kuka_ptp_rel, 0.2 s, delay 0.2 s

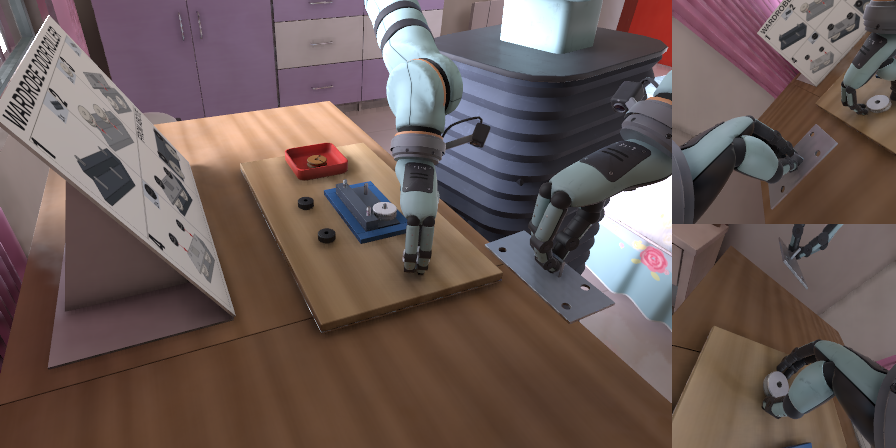R joints 80 -13 -89 34 69 -40 45, 490 229 29, 0 -1 -100, 70 71 0, 36, tips 13 15 104, 20 65 105, 5 64 105. L joints 26 85 -41 107 66 -35 40, 485 394 129, 10 -2 -99, -97 22 -10, 0, tips 13 -34 103, 20 -44 105, 5 -44 105. Torso joints 253. Base. Camera 838 569 392, -46 -69 -55, -83 56 0

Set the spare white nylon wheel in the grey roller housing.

R: GRIP(27.6)
R: SET_thumb({thumb_x 0.1, thumb_y -3.1, thumb_z 0.1})
R: SET_index({index_x 0.0, index_y -4.0, index_z 0.0})
R: SET_middle({middle_x 1.0, middle_y 2.1, middle_z 0.1})
